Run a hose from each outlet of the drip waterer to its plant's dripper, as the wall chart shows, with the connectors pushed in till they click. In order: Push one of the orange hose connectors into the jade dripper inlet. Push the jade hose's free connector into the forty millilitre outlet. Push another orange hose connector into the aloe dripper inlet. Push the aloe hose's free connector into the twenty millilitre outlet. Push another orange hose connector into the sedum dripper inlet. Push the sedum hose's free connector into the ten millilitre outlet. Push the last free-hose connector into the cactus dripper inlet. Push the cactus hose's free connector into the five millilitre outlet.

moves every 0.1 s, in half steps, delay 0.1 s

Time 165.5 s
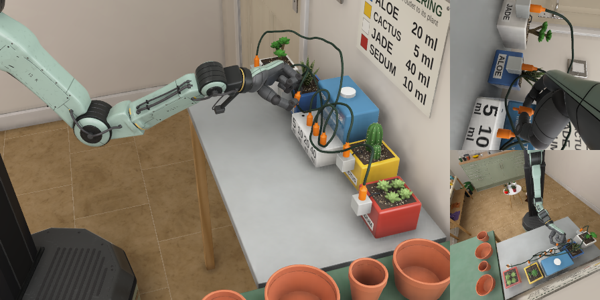C537 R541699561583549474539483591002t523539629i525567630m508554576r487552567e404704552

Rt502516492i502486492m500501499r500501499
R501500502t502512494i501489495m500501498
Rt502511495i500491495m500500499
Ri499490495
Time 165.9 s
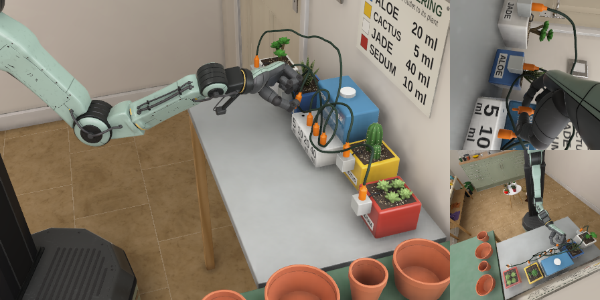C537 R542699561583548474539483591003t523539629i526567631m508555574r487553566e405704552

Ri502491495m500499501r500499501
hold
hold
hold
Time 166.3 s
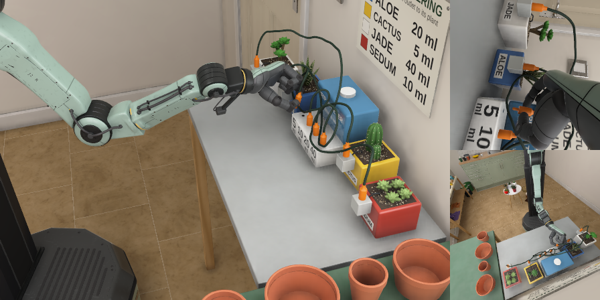C537 R542699562583548474539483591003t523538629i525567631m508554575r487552567e405704552

hold
hold
hold
hold
hold
